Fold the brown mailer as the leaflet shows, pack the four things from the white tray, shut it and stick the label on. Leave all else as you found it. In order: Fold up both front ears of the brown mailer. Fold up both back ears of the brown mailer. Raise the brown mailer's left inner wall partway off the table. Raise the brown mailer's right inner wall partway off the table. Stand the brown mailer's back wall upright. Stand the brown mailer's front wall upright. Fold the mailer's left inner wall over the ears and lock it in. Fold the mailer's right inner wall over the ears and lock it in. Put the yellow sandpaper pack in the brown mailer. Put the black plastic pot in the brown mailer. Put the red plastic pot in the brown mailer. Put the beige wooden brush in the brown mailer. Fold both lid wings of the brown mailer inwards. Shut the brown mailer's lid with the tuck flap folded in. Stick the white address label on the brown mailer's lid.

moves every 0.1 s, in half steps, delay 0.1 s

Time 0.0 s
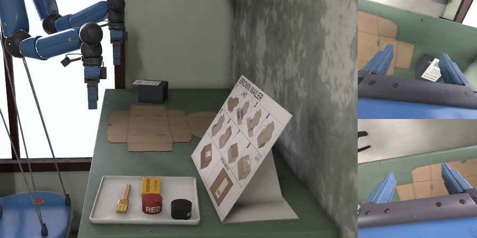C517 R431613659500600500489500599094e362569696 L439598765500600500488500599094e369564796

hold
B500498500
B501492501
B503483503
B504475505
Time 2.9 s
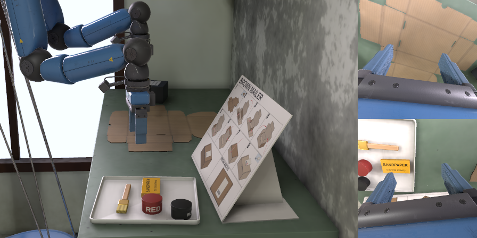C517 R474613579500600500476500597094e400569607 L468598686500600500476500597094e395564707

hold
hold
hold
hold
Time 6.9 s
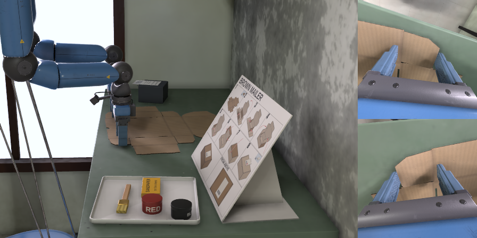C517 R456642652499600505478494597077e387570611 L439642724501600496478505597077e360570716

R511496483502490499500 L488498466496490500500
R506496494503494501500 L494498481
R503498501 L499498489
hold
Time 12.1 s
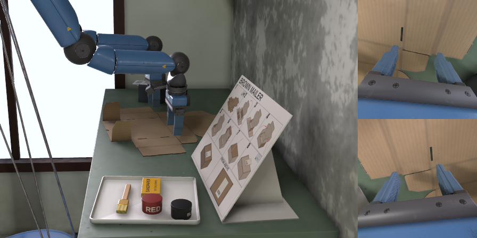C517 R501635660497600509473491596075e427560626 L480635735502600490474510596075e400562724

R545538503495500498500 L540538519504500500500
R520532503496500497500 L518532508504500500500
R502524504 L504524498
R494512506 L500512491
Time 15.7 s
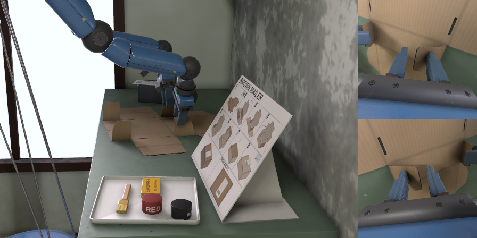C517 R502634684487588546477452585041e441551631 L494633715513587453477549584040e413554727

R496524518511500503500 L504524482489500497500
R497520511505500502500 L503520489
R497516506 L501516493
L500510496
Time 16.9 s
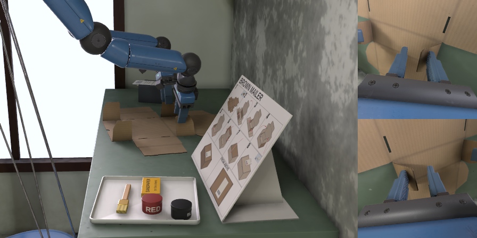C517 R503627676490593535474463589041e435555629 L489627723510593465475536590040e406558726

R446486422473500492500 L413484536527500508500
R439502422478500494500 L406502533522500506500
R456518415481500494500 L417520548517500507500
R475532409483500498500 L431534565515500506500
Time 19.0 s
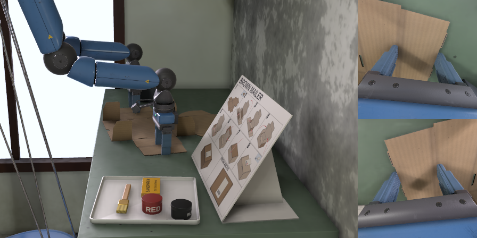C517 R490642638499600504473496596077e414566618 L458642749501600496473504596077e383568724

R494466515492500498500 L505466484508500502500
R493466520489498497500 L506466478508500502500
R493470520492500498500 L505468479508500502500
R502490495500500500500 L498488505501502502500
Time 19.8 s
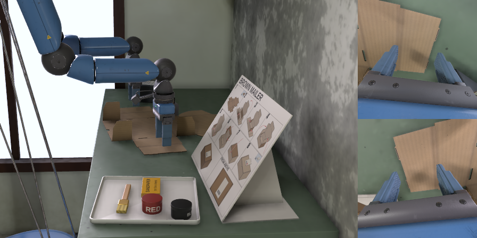C517 R490640636499600503473497596076e415566617 L457641751501600497473503596075e383567725

R498514508 L503514494
R498498513 L504498486
R496490518 L506490481
R499474514 L507474487
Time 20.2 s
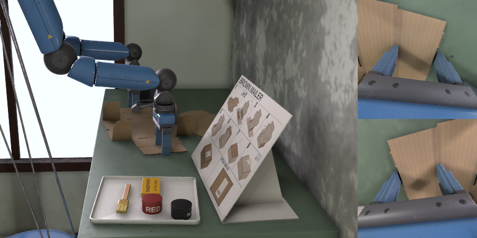C517 R490643638498600505473494596076e415566618 L458643749502600495473506596076e384567724

R497462511 L503460489
R493454515 L502454483497500499500
R491452521505500502500 L504452477495500498500
R490454524 L505454477
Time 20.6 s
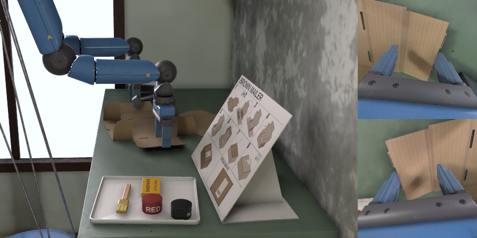C517 R490636639498600505473495596077e413567618 L458636747502600495473505596076e382568724

R491454525505500502500 L507454476493500499500
R493454529508500502500 L509454470490500499500
R492450532511500503500 L509450470490500499500
R489446538511500503500 L509446463492500498500
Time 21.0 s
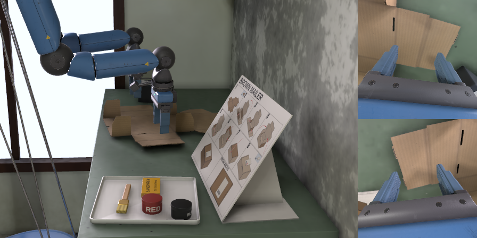C517 R488625646497599510473490596076e412567618 L460625741503599490473511596075e382568723

R486446544509500504500 L513446454491500496500
R482450555511500503500 L514450442489500497500
R481454565514500504500 L519454435486500496500
R479462571515500506500 L522464431484500495500
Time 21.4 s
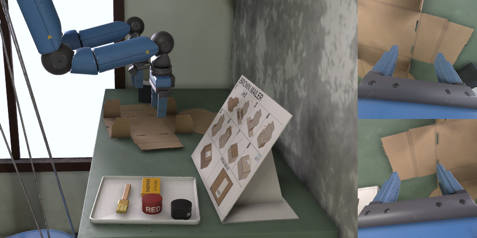C517 R484613657495598518474481595076e413567620 L463613730505598483473518595075e383568721

R480470572516500505500 L522470428482500496500
R481482565518500504500 L518480433482500496500
R486488549516500505500 L514488451484500495500
R502498492504500503500 L498498508496500497500
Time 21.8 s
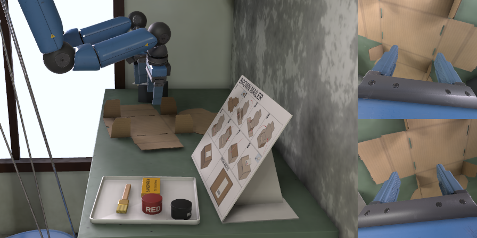C517 R480608671492595530474469592076e413566623 L467608715508595470474531592075e385567720

R519510435489500497500 L481508565511500503500
R525526409483500493500 L472528591517500507500
R527542408478500494500 L473544592522500506500
R524560414477500495500 L475558587523500505500
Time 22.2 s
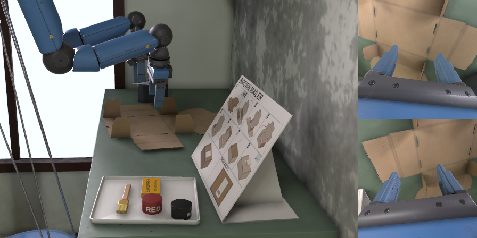C517 R484611658494597522474477594076e413567620 L464612729506597478473523593075e383568722

R520564425478500494500 L478562576522500506500
R517538436484500495500 L480540563517500507500
R513502452488500495500 L485504547513500502500
R505464484 L495464516507500501500
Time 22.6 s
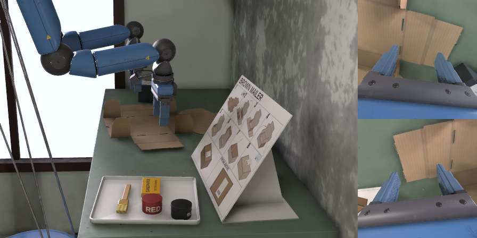C517 R488621642497600509473491596076e412567618 L459621744502600491473509596075e382568723

R495440512497500499500 L502440487
R495454516 L503454485
hold
hold
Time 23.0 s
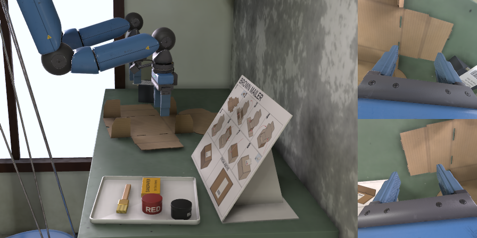C517 R488612643498600507473493596076e413567619 L459612743502600493473507596075e383568723

L502500499
hold
hold
R486512537498500501505
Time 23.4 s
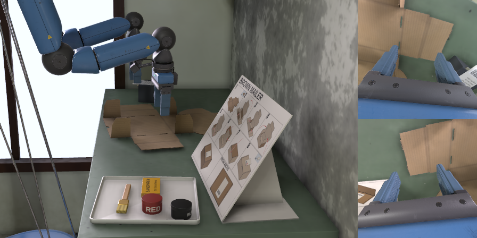C517 R488612643498600507473493596076e413567619 L459612743502600493473507596075e383568723

R473524576497500499500
R470530592496502497500
R470530592496502497500
R469528590497502499500
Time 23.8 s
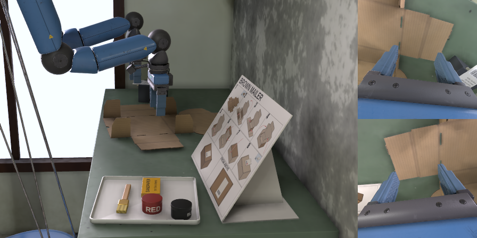C517 R483618659499600504474496596081e412566624 L459612743502600493473507596075e383568723

R469528590497502499500
R470532587497500499500
R473540583497500499500
R478558564497502499500
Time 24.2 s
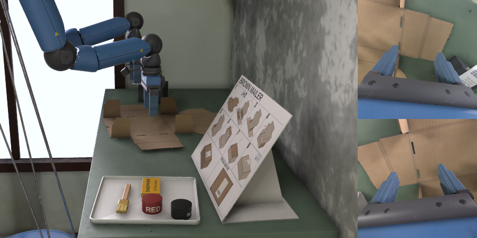C517 R476625679500600501474499597081e413565631 L459612743502600493473507596075e383568723

R486574542
R493572520
R498560505 L500504500
R502544499 L497524506
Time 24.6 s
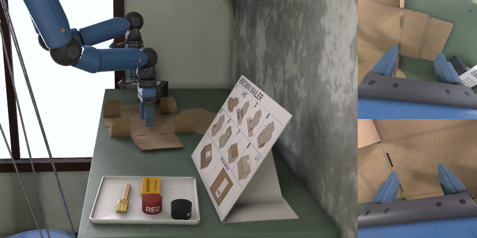C517 R474640687500600500475500597081e416562636 L459612744502600493473507596075e383568723

R500530496 L496544514
R502516487 L493552517
R503516476500498500500 L494554519
R504518466 L498556517
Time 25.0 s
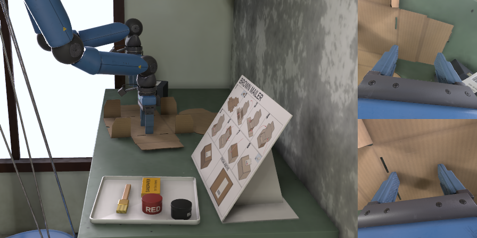C517 R474644686500600500475500597080e416562636 L458622747502600493472507596075e382568724

R504518461498496501500 L499556514
R503518460 L497554515503500501500
R502518462500498500500 L496548514
R500518475 L498528508
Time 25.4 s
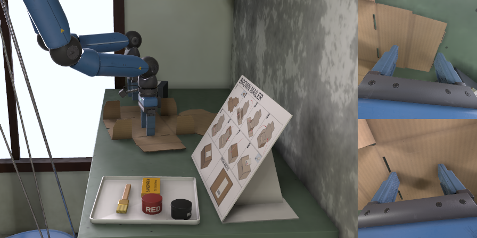C517 R476644681500600500473500596080e415564633 L457634750502600494473506596075e382568724

L502510504
R496518489
hold
L502498499
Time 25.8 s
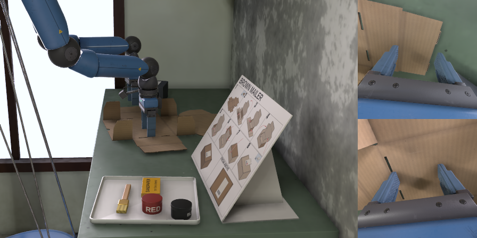C517 R476644679501600500473500596080e415564632 L457637751502600494473506596075e383568725

hold
L502510504
L503530514
L504536516
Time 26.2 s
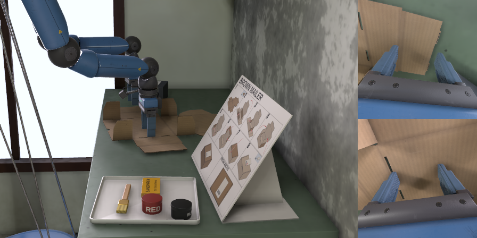C517 R476644679501600500473500596080e415564632 L457638752502600494473506596075e383567725

L503528505
L502518495
L503508489
L507502485
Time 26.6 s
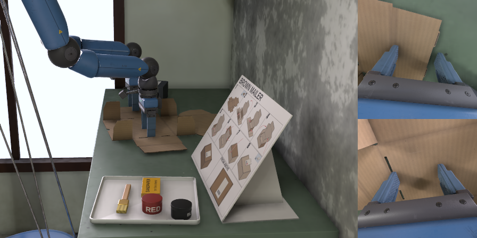C517 R476644679501600500473500596080e415564632 L457644753502600494473506596075e384567726

L509502479
L508502482
L503502489
hold
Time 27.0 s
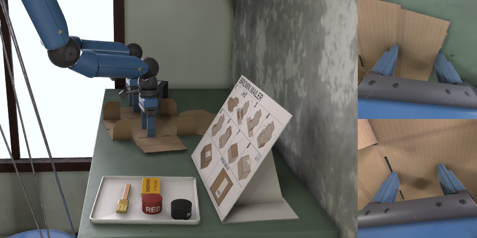C517 R476644679501600500473500596080e415564632 L458644750502600495473505596076e385567725

hold
L503488494
L502474492500500500500
L504468486505500502500
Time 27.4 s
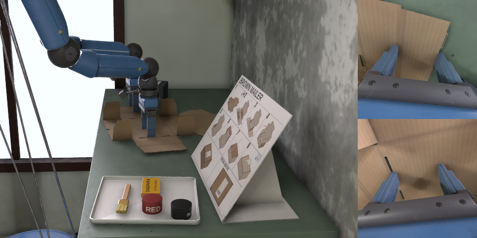C517 R476644679501600500473500596080e415564632 L458642750502600495473505596076e384567724

L505468484509500504500
L507466480511500503500
L507468483511500503500
L499490510503500501500
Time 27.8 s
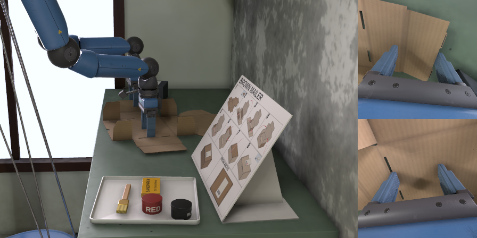C517 R476644679501600500473500596080e414564632 L459634747500600503473497596076e383568722

L491516537493500499500
L492546536485500497500
L500564516484500495500
L504546498489500497500
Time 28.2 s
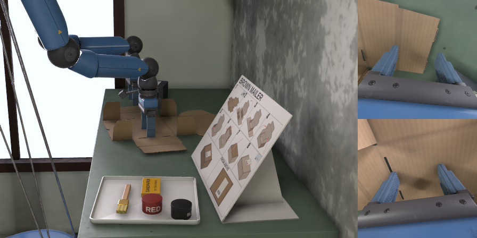C517 R476644679501600500473500596080e414564632 L457640752501600497473503596075e384567725

L505516488
L507498485
L507492480
L506476485
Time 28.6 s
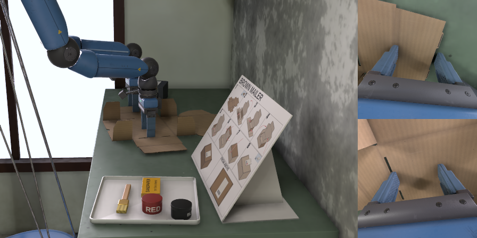C517 R476644679501600500473500596080e414564632 L458643750502600494473506596075e384567725

L504462491
L506456485
L508454482497502499500
L508454477495502498500
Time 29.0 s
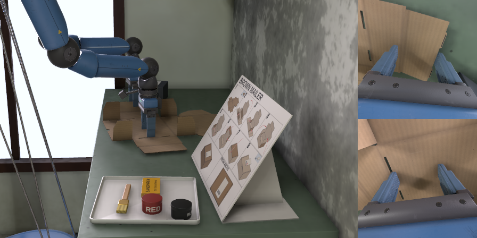C517 R476644679501600500473500596080e414564632 L458635748502600494473506596076e383568724

L512454475495500498500
L512454473493500499500
L511456474490500499500
L508472482
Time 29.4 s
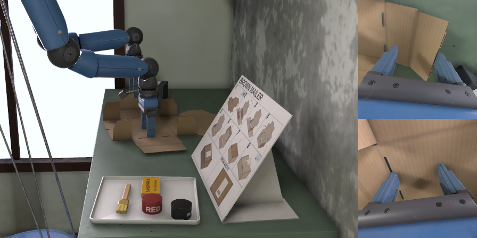C517 R476644679501600500473500596080e414564632 L460624743503600490473510596076e383568723

hold
hold
hold
L510478476495500498500
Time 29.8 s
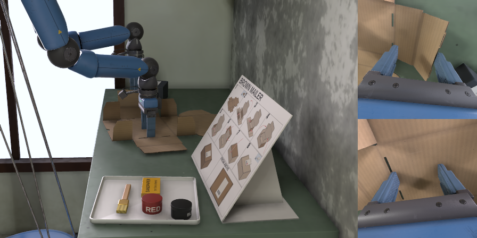C517 R476644679501600500473500596080e414564632 L460622741503599489473512595076e383568723

L515456453492500498500
L519450439489500497500
L522456431486500496500
L524464427484500495500
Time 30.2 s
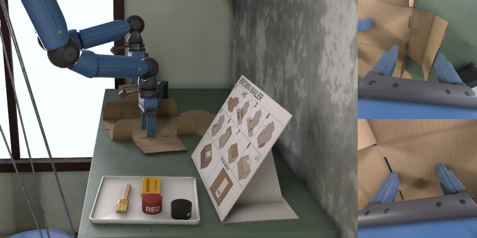C517 R476644679501600500473500596080e414564632 L463612729506598481473519594076e384568722

L524472427481500494500
L523482433481502494500
L518490449484500495500
L502500508496500500500
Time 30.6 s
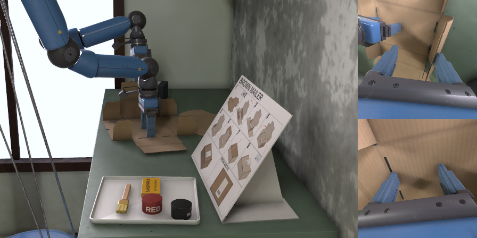C517 R476644679501600500473500596080e414564632 L467607715509595469474532591075e385567720

L484512566509500504500
L478530592517500507500
L476546593522500506500
L476560586522500506500
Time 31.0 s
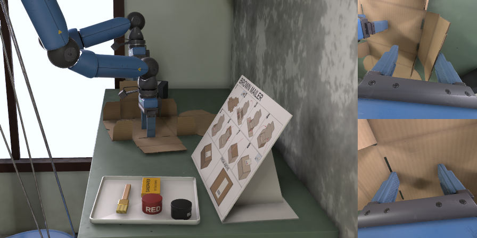C517 R476644679501600500473500596080e414564632 L463613732506598480473521594075e384568722

L479564578522500506500
L484540566519500506500
R497510495 L487506548514500504500
R499478494 L498466517
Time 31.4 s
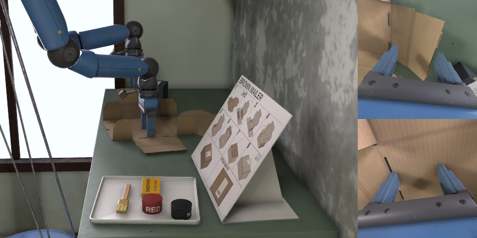C517 R476644679501600500473500596080e414564632 L459621746502600492473508596075e382568724

R501444486 L507442483503500501519
R513440461503498501500 L513458445503500501500
R522464431503500501495 L515494419505500502500
R528484418503500501500 L515518410505500502500
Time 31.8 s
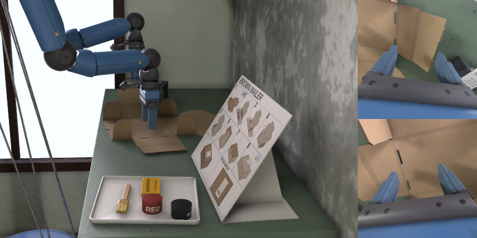C517 R478634670500600501473499596081e411566626 L461613736502600495473505596092e383568721

R531496415503500501500 L513532411504500503500
R533500414503500501500 L512544418503500501500
R531502415503500501500 L510552422503500501500
R530500417503500501500 L507554425
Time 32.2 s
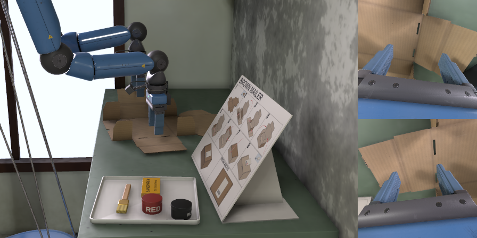C517 R485633651499600504473496596076e411567620 L464622717500600499473501596094e384568717

R528504418 L507556425502500499500
R524526432501500502500 L506564433
R516546455 L506570444500500500500
R508534477500500500500 L503564469
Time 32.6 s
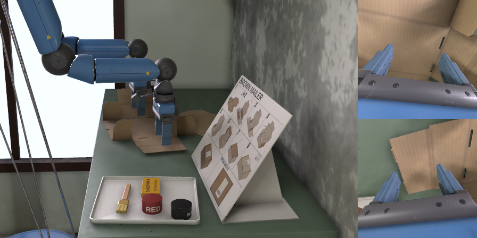C517 R490639637498600506473494596076e414566617 L465636702500600500473500596094e386567713

L500554488
L499542498
L498530501
L496524502
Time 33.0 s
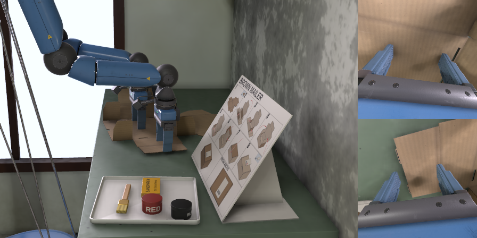C517 R490640636498600506473494596076e415566617 L465644701500600500472500596094e389566712

hold
hold
hold
hold
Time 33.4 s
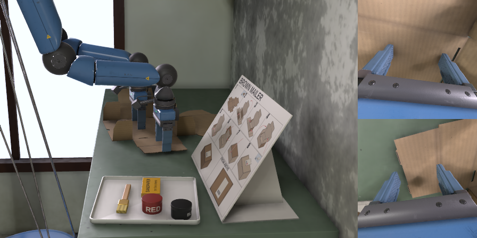C517 R490640636498600506473494596076e415566617 L465644701500600500472500596094e389566712

hold
R505502502
hold
R507502501
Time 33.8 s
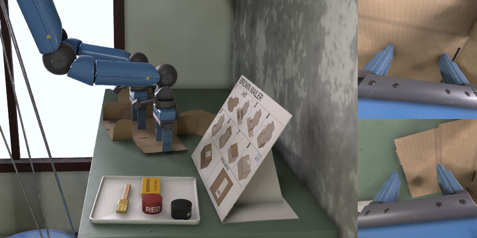C517 R490640636498600506473494596076e415566617 L465644701500600500472500596094e389566712

R505502502
hold
hold
R502518504
R502530508
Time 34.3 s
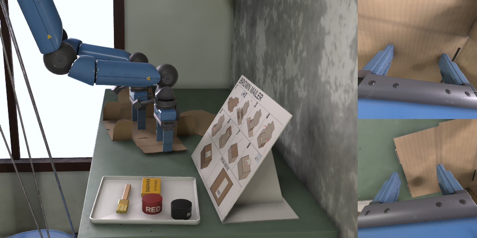C517 R491640636498600506473494596076e415566617 L465644701500600500472500596094e389566712

R501522511
R501510513
R500502516
R496498518
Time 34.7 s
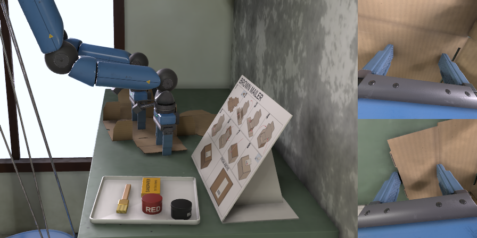C517 R490644638499600505473494596076e416566618 L465644701500600500472500596094e389566712

R498490513
R498484513
R498478513
R499474514
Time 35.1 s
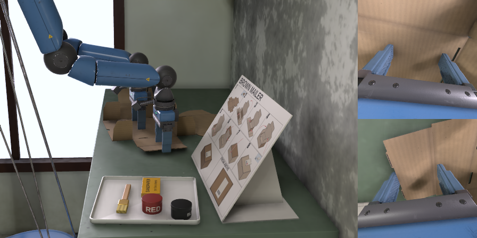C517 R490641639499600505473495596077e415566618 L465644701500600500472500596094e389566712

R498468517
R495460521505500502500
R496458523
R496458525506500503500
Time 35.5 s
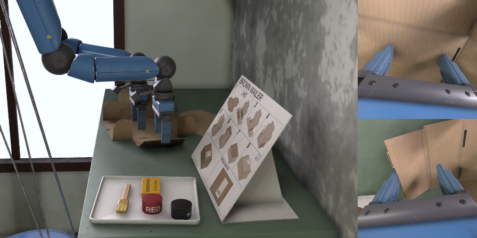C517 R489632642499600506473494596076e413567618 L465644701500600500472500596094e389566712

R494456531509500504500
R495456528509500504500
R497474520
hold
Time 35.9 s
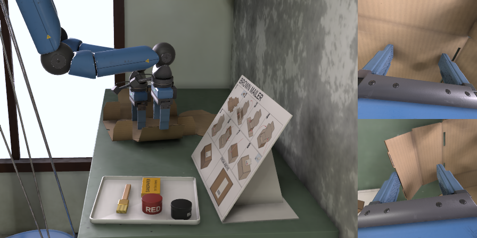C517 R487623647497599511473489596076e413567619 L465644701500600500472500596094e389566712

hold
R503502501
R503498505
R498480522505500502500
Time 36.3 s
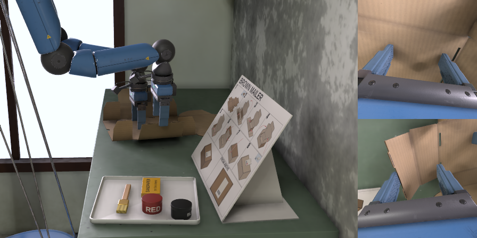C517 R487622648497599511473488596076e413567619 L465644701500600500472500596094e389566712

R493458541508500502500
R490452556511500503500
R486458567514500504500
R483466573516500505500
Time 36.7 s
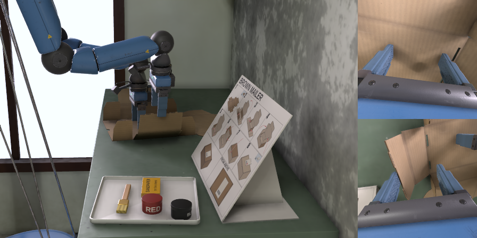C517 R485613657495598518473482595076e413566621 L465644701500600500472500596094e389566712

R483474573517500507500
R485482568517500507500
R491492550516500505500
R508502493505500502500
